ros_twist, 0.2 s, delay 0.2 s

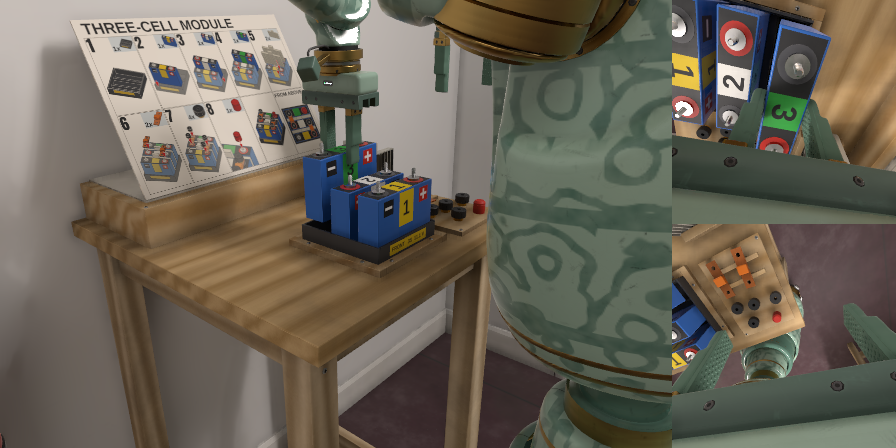R 370 -245 218, 1 0 -100, -17 -98 0, 110. L 435 6 133, -1 0 -100, 100 0 -1, 36. Base. Camera -107 615 336, 63 -69 -36, -74 -67 -2

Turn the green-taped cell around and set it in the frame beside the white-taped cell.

right_twist: {linear: {x: 0.000, y: 0.000, z: 0.000}, angular: {x: 0.00, y: 0.00, z: 0.00}}
right_gripper: {position: 0.110}
left_twist: {linear: {x: -0.006, y: -0.001, z: -0.022}, angular: {x: 0.02, y: 0.00, z: -0.02}}
left_gripper: {position: 0.026}
cmd_vel: {linear: {x: 0.000, y: 0.000}, angular: {z: 0.00}}
